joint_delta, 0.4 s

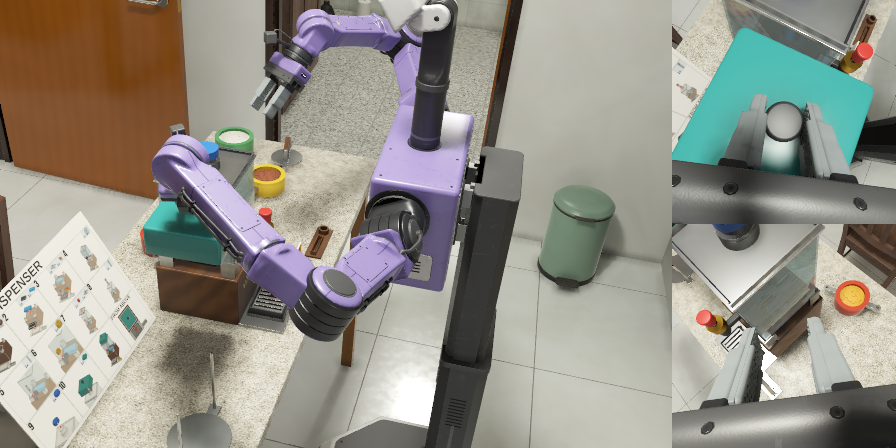R joints 131 67 84 127 95 72 -9, 428 -109 417, 41 56 -71, 81 -59 0, 40. L joints 153 78 52 110 108 93 -68, 448 257 392, 18 -61 -77, -96 -29 0, 31. Torso joints 818. Base. Camera -56 1389 1206, 16 -80 -57, -97 -23 5

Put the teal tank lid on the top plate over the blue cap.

R500501500500501500499500 L492325566372598506532470 B500500500
